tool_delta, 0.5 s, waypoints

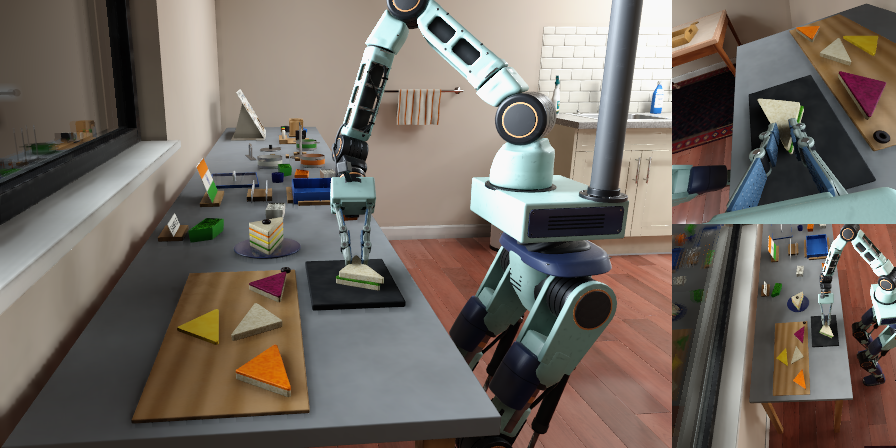R 41 379 1127, 3 64 -77, -100 0 -4, 20. Base. Camera 1270, 0 27 96, 100 0 0

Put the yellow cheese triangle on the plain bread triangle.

R500500500500500500531
